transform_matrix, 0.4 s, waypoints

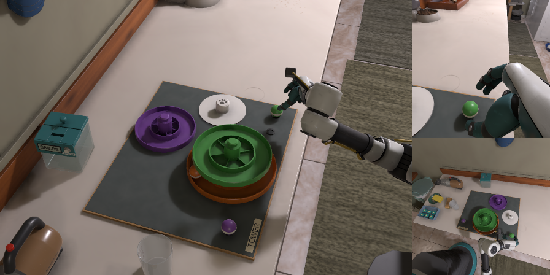R 477 -527 106, 56 -12 -82, -8 -99 9, 53, tips 15 13 124, 24 80 125, 6 80 126, -10 40 66, -21 39 59. Base. Camera 307 547 1035, 25 -65 -72, -93 -36 0
matrix: 0.822 -0.082 0.564 0.477 -0.017 -0.993 -0.119 -0.527 0.570 0.088 -0.817 0.106; gripper: 0.053; thumb: 0.015 0.013 0.124; index: 0.024 0.080 0.125; middle: 0.006 0.080 0.126; ring: -0.010 0.040 0.066; little: -0.021 0.039 0.059
base: 0.000 0.000 0.000

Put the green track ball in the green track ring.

matrix: 0.824 -0.132 0.552 0.470 -0.052 -0.986 -0.159 -0.544 0.565 0.102 -0.819 0.104; gripper: 0.052; index: 0.024 0.081 0.125; middle: 0.006 0.081 0.125; little: -0.021 0.039 0.060
